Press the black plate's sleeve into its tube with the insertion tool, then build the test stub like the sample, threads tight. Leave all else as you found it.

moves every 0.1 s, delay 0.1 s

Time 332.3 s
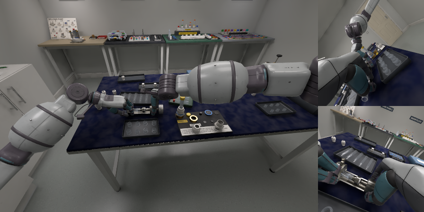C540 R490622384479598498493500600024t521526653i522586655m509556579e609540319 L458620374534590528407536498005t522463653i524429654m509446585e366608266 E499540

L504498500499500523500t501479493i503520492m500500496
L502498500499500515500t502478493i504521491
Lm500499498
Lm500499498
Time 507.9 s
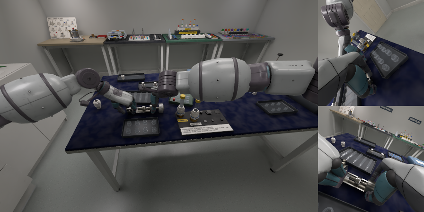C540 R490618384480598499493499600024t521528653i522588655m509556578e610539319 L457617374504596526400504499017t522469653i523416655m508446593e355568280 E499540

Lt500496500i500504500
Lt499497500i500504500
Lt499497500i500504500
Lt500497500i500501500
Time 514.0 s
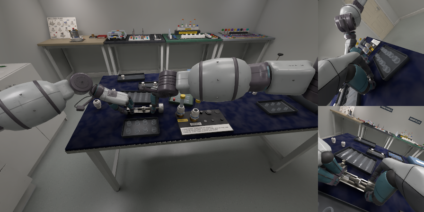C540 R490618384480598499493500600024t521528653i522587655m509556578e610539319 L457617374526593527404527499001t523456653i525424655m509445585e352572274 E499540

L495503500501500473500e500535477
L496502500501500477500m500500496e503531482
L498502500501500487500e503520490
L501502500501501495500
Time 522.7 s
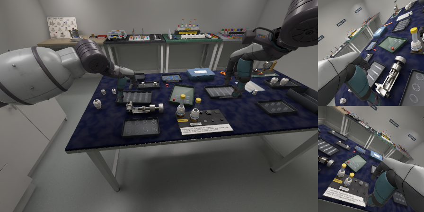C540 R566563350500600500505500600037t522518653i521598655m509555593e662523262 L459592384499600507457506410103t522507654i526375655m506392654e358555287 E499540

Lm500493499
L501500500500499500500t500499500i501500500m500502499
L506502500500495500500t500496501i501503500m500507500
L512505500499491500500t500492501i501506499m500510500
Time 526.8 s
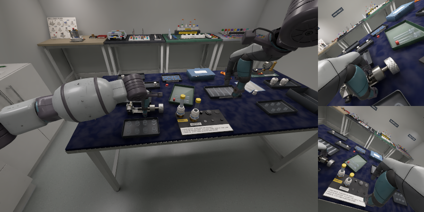C540 R566563351500600500505500600037t522518653i521598655m509555593e662523262 L479622384500600501507501400047t521478653i530410655m506410654e378570302 E499540

Lt500495500i500506500m501500500
Lt500495500i501500500m500499500
Lt500495500i500499500
Lt500495500
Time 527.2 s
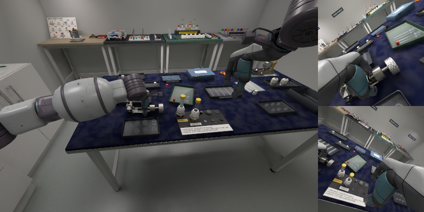C540 R566563351500600500505500600037t522518653i521598655m509555593e662523262 L479622384500600501507501400039t521472653i530413655m506411655e378570302 E499540

Lt500495500
Lt500499500i500503500m500501500
L499499500t500494499i500506499m500503500
L499493500t501489498i500510498m500505499
L500486500t501485496i500511497m500505498
L500481501
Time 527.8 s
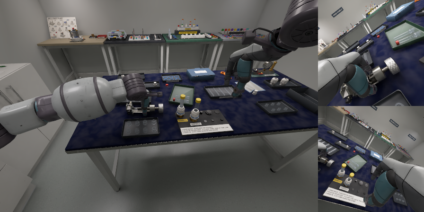C540 R566563350500600500505500600037t522518653i521598655m509555593e662523261 L479621383500600501507501400036t521470654i530414655m506413655e378570301 E499540

L501481500t501484496i500511497m500505498
L501484499t501485497
L500490500
hold
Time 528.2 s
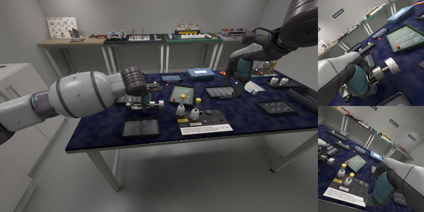C540 R566563350500600500505500600037t522518653i521598655m509555593e662523262 L479615383500600502506502400035t521469653i530414655m506413654e378568302 E499540

hold
hold
L499488501
L497478503e498487502
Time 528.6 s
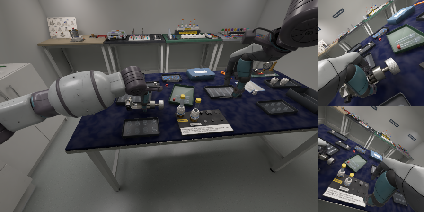C540 R566563350500600500505500600037t522518653i521597655m509555593e662523261 L479614384500600501506501400035t521469653i530414655m506413654e378567302 E499540

L494467507e498481503
L490462512500499500500e498481503
L482465521e497483501
L474475529500498500500e495485499
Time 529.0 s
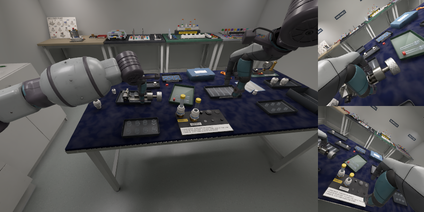C540 R566563350500600500505500600037t522518653i521597655m509555593e662523262 L475601388500600502507502400035t522469653i530414655m506413654e377561303 E499540

L469484535
L468489537500498500500
L468491538501498500500
L469493538501498500500e501496501
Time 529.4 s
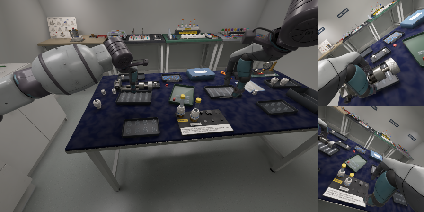C540 R566563350501600500505500600037t522518653i521598655m509555593e662523261 L461595403500600501510501401035t521469653i530414655m506413654e376557303 E499540

L468495537501498500500e503495503
L468495537501498500500e504495504
L468497538501498500500e506496505
L468498538501497500500e508497506
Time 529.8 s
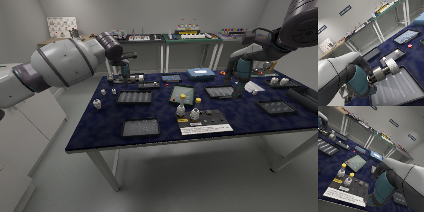C540 R566563350501600500505500600037t522518653i521597655m509555593e662523262 L447594420500600500513500401035t521469653i530414655m506413654e377555304 E499540

L468499538e510497507
L469501537501498500500e513498509
L468501537502498500500e515498511
L469504536502498501500e517499511
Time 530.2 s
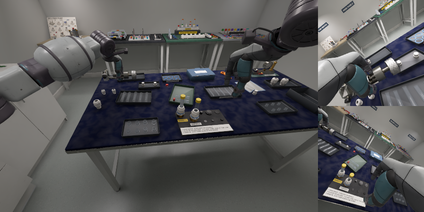C540 R566563350501600500505500600037t522518653i521598655m509555593e662523262 L433596436501600500516500401035t521469653i530414655m506413654e382554308 E499540

L474512531501498501500e518503510
L481521524e516507507
L489523514e510509504
L495518506502499501500e504508501
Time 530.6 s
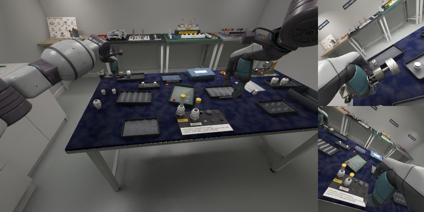C540 R566563350501600500505500600037t522518653i521597655m509555593e662523261 L423602447500600500518500402035t521469653i530414655m506413654e390555313 E499540

L499510502e501506500
L501503500e500502500
Le500501500
L501497499
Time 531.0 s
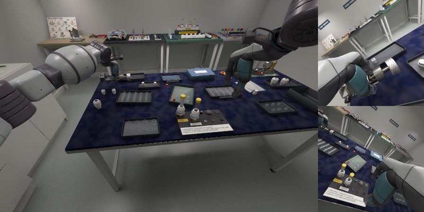C540 R566563350501600500505500600037t522518653i521597655m509555593e662523261 L421608449500600501519501402035t521469653i530414655m506413654e392558313 E499540

hold
hold
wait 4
L500495499
hold
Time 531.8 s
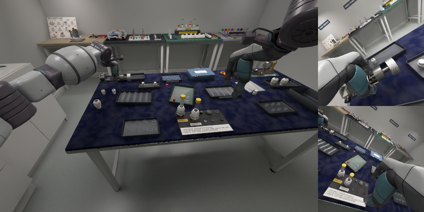C540 R566563350501600500505500600037t522518653i521598655m509555593e662523261 L421608449499600502519502402035t521469653i530414655m506413654e391558313 E499540

hold
hold
L501505499
L501513499
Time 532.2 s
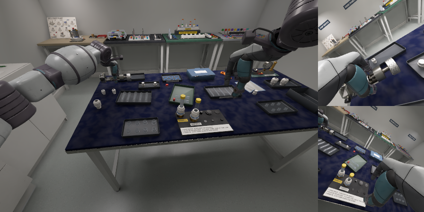C540 R566563350501600500505500600037t522518653i521598655m509555593e662523261 L421608449499600502519502402035t521469653i530414655m506413654e391558313 E499540

L500519499
L500518500
L500515499e501505500
L501509499e500502500
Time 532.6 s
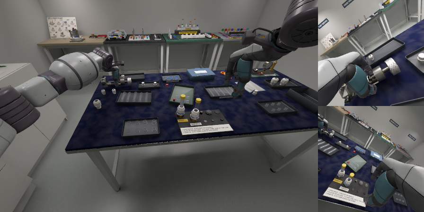C540 R566563350501600500505500600037t522518653i521598655m509555593e662523261 L421618449499600501519501402035t521469653i530414655m506413654e392562312 E499540

L501505500e500502499
L501505499e501503501
L500502499e500502500
hold
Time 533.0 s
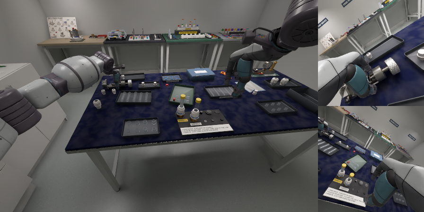C540 R566563350501600500505500600037t522518653i521598655m509555593e662523261 L421621449499600502519502402035t521469653i530415655m506413654e392564312 E499540

hold
hold
L500499500
L500500500
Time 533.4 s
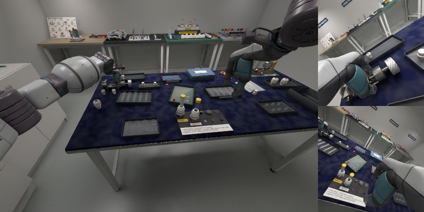C540 R566563350501600500505500600037t522518653i521597655m509555593e662523261 L421622449499600502519502402035t521469653i530415655m506413654e392564312 E499540

L500500499
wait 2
L500502500t501488498i499508499m501503500
L500502500500500500500t500496500i500503500m500501500
Lt500501500i501500500m500500499
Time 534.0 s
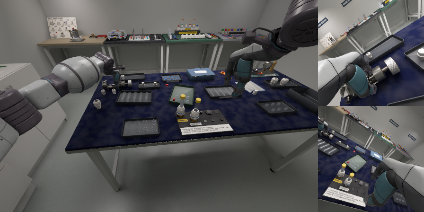C540 R566563350500600500505500600037t522518653i521598655m509555593e662523262 L421622450500600502519502402035t521469653i530414655m506413654e393564313 E499540

Li500500499
Lt500501500i500500499m500499500
Lt500502500i500499500m500499500
Lt500504500i500497500m500497500
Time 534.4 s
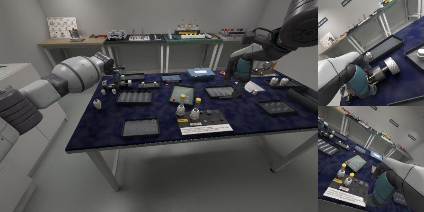C540 R566563350500600500505500600037t522518653i521598655m509555593e662523262 L421622450500600501519501402038t521470653i530412655m506411654e393564313 E499540

Lt500510500i500494500m500493500
Lt500513500i500492500m500491500
Lt501513500i500495500m500495500
Lt501510500m500499500
